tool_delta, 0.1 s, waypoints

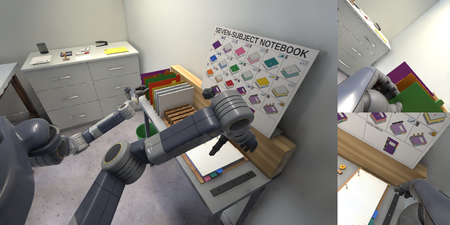R 185 414 368, -18 97 14, 89 10 43, 96, tips 15 -12 123, 21 106 124, 4 106 125, -13 107 122, -28 104 102. L -140 498 925, 75 0 66, 66 0 -75, 10, tips 15 -34 125, 21 -59 126, 4 -60 125, -12 -60 122, -27 -62 109. Base. Camera 594, 0 60 80, 100 1 0

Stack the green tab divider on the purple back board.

R499500500499500500500 L500500500500500500493t500494500i500506500m500505500r500506499l500504501 B500500500
